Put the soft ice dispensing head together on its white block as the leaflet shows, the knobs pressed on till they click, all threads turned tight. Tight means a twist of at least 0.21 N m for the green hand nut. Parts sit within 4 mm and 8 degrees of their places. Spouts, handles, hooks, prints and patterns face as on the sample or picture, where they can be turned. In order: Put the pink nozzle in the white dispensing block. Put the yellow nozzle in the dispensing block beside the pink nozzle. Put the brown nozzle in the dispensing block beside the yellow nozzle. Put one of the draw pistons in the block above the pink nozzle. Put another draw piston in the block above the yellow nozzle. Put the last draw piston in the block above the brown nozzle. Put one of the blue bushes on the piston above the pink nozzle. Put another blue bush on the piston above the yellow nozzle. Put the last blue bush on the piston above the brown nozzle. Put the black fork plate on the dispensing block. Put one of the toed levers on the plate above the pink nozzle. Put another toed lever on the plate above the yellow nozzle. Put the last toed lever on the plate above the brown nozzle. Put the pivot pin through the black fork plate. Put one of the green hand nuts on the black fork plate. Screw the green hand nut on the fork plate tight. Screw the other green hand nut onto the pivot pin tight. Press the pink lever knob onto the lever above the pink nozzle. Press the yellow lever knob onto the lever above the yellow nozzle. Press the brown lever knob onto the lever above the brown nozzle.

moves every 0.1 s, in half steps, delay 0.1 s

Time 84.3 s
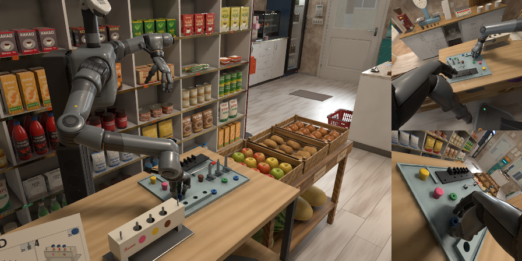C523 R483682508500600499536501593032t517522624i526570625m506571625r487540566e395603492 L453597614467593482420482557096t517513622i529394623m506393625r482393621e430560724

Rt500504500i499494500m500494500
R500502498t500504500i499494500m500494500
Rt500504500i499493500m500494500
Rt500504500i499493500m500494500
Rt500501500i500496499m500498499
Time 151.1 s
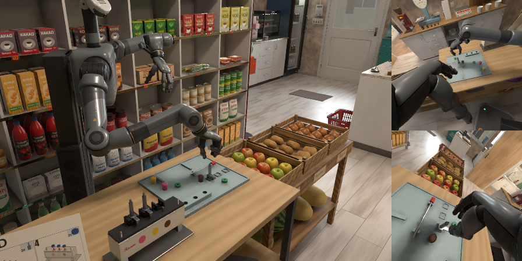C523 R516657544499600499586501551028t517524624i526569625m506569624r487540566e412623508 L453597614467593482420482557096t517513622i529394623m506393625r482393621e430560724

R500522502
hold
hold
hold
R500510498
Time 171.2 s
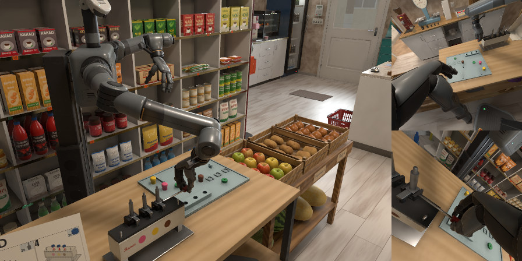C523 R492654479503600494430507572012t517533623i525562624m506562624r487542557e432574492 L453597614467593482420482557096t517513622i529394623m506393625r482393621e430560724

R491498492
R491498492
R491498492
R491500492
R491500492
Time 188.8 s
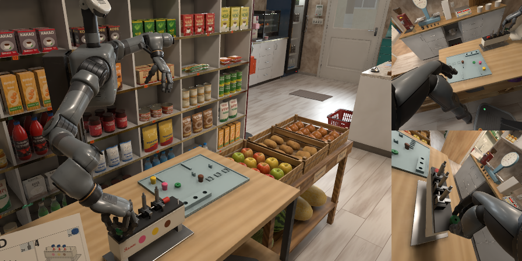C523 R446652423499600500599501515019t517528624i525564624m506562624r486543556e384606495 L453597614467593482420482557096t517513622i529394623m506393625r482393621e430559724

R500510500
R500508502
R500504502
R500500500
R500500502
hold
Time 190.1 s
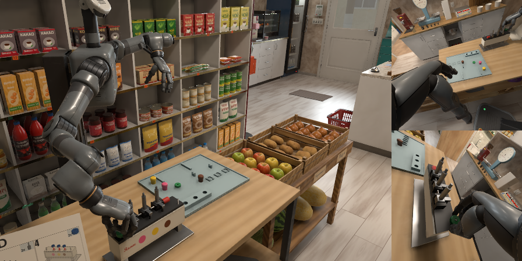C523 R446653423499600501600501492020t516527624i525565624m506562624r486543556e378611500 L453597614467593482420482557096t517513622i529394623m506393625r482393621e430559724

R500502502498614500500i500499500m500499500
R500502502500614500500t501502500
R500502502500612500500e533554543
R500502500500612502500m500497499
R500502500500614502500m500496499
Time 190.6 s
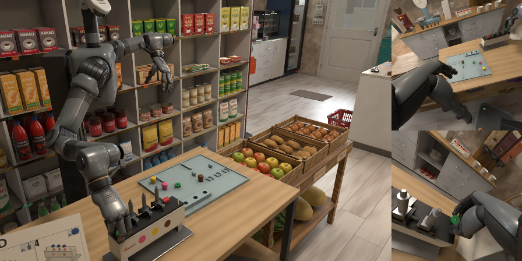C523 R446653423500600501544501410022t516526624i525565624m506564625r486543556e381626512 L453597614467593482420482557096t517513622i529394623m506393625r482393621e430559724

R500502500500614502500t501503499i500498499
R500502502500614502500m500496499
R502502500500614502500t501504499i500498499
R502500500500606502500t501500499i500501500m500500499
R502500502500566502500t501498499i500504500m500502499
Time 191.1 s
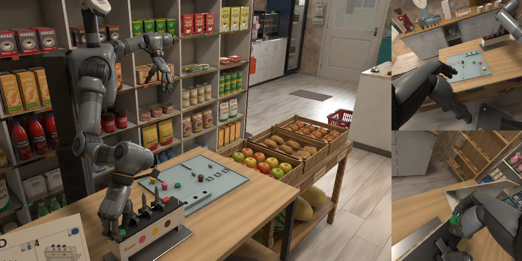C523 R446653423501600500437500422022t516526624i525565624m506563625r486543556e407627512 L453597614467593482420482557096t517513622i529394623m506393625r482393621e430559724

R500500502500516502500t501498499i500505500m500503499e511494494
R498500500500458502500t500497500m500502499
R498500500500414500500i500500501
R498498502500394500500i500498500m500501500e394512513
R498498502498388500500i500497500
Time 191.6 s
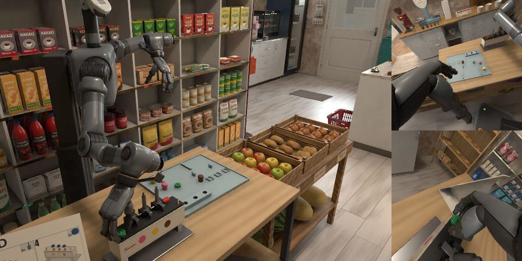C523 R446654423499600500475500403028t517523623i525569624m506567623r486543556e395629513 L453597614467593482420482557096t517513622i529394623m506393625r482393621e430559724

R498498500500386498500i500499500m500502501r500499502
R500498498500388498500t500501500i500501500r500499505
R500498498500388498500r500499505
R500498500500388498500m500501500r500499505
R500496500501388496500r500499504
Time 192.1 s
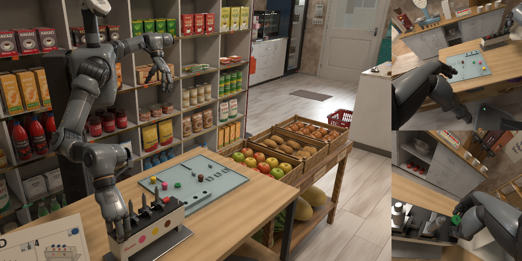C523 R446654424498600501564502423029t517523623i525568624m506568624r487542561e375620509 L453597614467593482420482557096t517513622i529394623m506393625r482393621e430559724

R498496498501388496500t500502500i500499500m500498500r500499505
R500496498500388498500t500505500i500497500m500496500
R502498498500394498500m500496500
R504496499501434496500t500504500i500502500m500501500
R502494500500476498500t500503499i500499500m500499499
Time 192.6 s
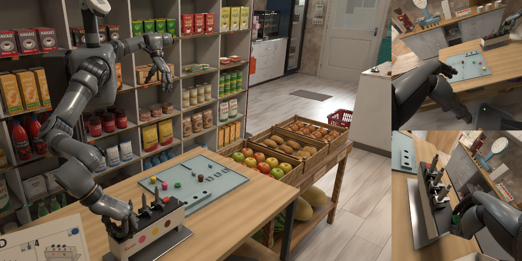C523 R446654423499600500599501510023t517526624i525567624m506565624r487541567e382606495 L453597614467593482420482557096t517513622i529394623m506393625r482393621e430559724

Rt500513497i500495499m500495498r500500497
Rt501521494i499490498m500490497
R502500500500508500500t502522493i499491497m500490496r500500497
R502500500500548500500t502522493i499490497m500489496r500500497
R500500500500590500500r500500497e440548548
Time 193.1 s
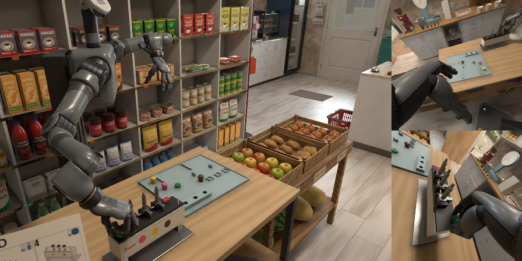C523 R446654423499600501600501508019t517528623i525565624m506564623r487541563e379607497 L453597614467593482420482557096t517513622i529394623m506393625r482393621e430559724

R500498500500608500500r500500497
R500500500500612500500r500500497e474554554
R502500500498612500500
R502500500498612500500r500501497
R500500498500612500500
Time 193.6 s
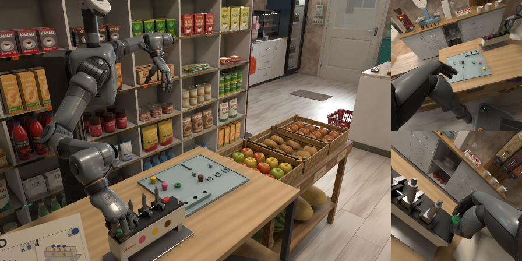C523 R446653424500600501561501421019t516529623i525565624m506564624r487541559e375622510 L453597614467593482420482557096t517513622i529394623m506393625r482393621e430559724

R500500498500614502500
R500500500500614502500t504522492r500501499
R500500500500612502500
R498500498502612502500
R498500500502606502500t502517495i499493498m500492497
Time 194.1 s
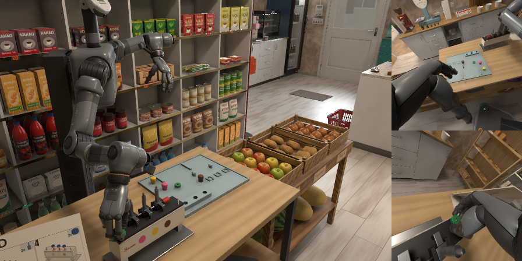C523 R446653424501600500462500407019t517529623i525565624m506564624r486542556e400628512 L453597614467593482420482557096t517513622i529394623m506393625r482393621e430559724

R498500500500566502500t501506499i500498500m500497499
R498500500500516502500t500499500i500501500m500501500
R498500502502456502500t500499500i500501500m500501500e453508504
R498500502502412500500t500499500i500502500m500502500
R498500502500394500500t500499500i500502500m500502500
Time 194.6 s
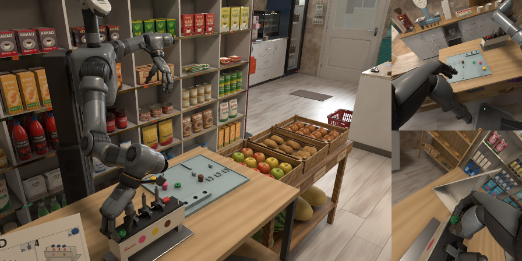C523 R446653423499600500456500410024t517526624i525567624m506566624r486542556e399628512 L453597614467593482420482557096t517513622i529394623m506393625r482393621e430559724

R498500500500388498500e393496507
R500500500500386498500i500500499
R498498500500386498500i500499500
R498498500500388498500t500499500m500501500r500499503
R500498500500388498500i500500501r500499505
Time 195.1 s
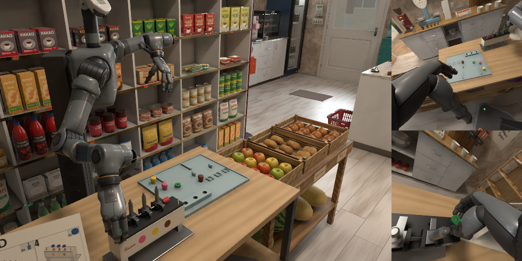C523 R446654423499600500546501411026t517526623i525568624m506568624r486542556e375622510 L453597614467593482420482557096t517513622i529394623m506393625r482393621e430559724

R500498500500386498500r500499504
R500498498500388498500t500503500i500499500m500498500r500499508
R500498498500388498500t500505500i500501500m500496500
R502496498500394498500t500502500i500500501m500499500
R504494501501432496500t500504499i500497500m500499500r500500501
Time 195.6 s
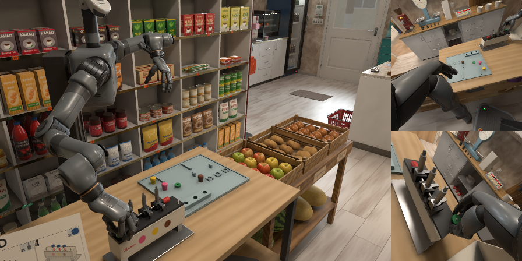C523 R446654423498600500600502495024t517528624i525568625m506566624r487540566e379606496 L453597614467593482420482557096t517513622i529394623m506393625r482393621e430559724

Rt501513496i499492498m500495498r500500497
Rt502522493i499489497m500491497
Rt502522493i499490497m500492497r500500497
R502498500502508500500t503522493i499489497m500491497r500500497
R502498500502546502500r500500497
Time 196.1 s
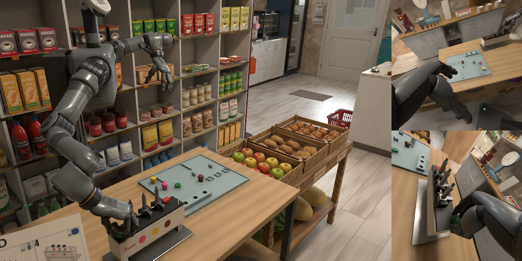C523 R446654423499600500599501514019t516529623i525565624m506564624r487540563e382604495 L453597614467593482420482557096t517513622i529394623m506393625r482393621e430559724

R500498500500588502500t503522493i499489497r500500497e438544548
R500498502498610500500r500500497
R500498502498614498500
R502498500498612498500t503520493m500492497r500501497e498554546
R502498500500612500500t503518494i499490497m500493497
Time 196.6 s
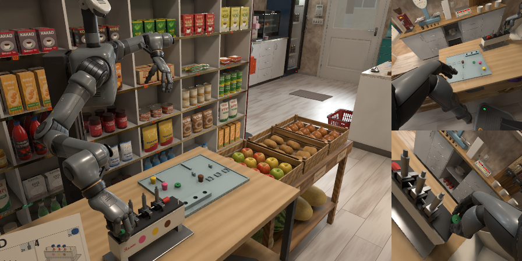C523 R446654424499600501576501435019t516529623i525565625m506564624r487541559e371617507 L453597614467593482420482557096t517513622i529394623m506393625r482393621e430559724

R502498500500612502500i499491497
R502498500498612502500t502517495m500494497r500501499
R500498498498614502500
R500498498500614502500t503519494m500493497
R500498498500614502500t503521493i499490497m500492497r500501500
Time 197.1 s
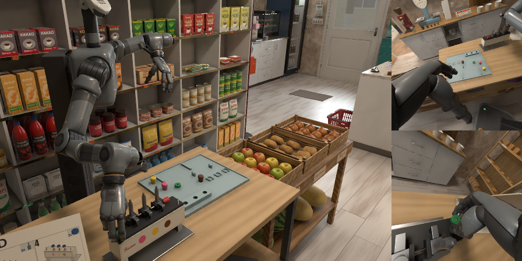C523 R446654424501600500483500402019t516529623i525565624m506564624r486542556e392627511 L453597614467593482420482557096t517513622i529394623m506393625r482393621e430559724

R500498500500606502500t502517495i499492498m500494498
R500498500500566502500t501506499i500497500m500498500
R498498500502516502500t500499500i500501500m500501500r500499500e514492492
R498498500502458502500t501498500i500501500
R498500500500412502500t501498500i500502500m500501500
